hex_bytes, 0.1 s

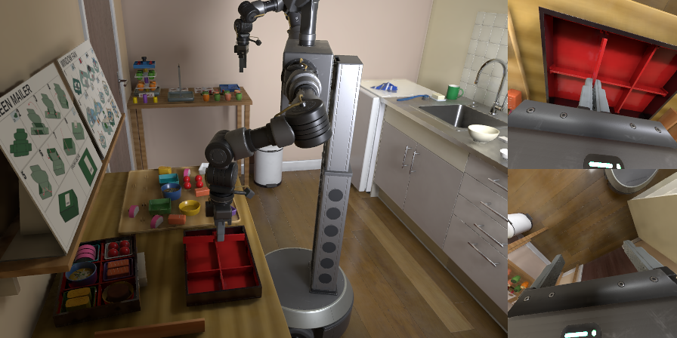R -50 404 2068, 0 100 0, -11 0 -99, 110. L -87 680 950, -5 100 -1, 18 0 -98, 3. Base. Camera 753, 1 43 90, 100 -2 0

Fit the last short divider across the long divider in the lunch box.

80080080080080080000081280F82E800800800FFE800800800
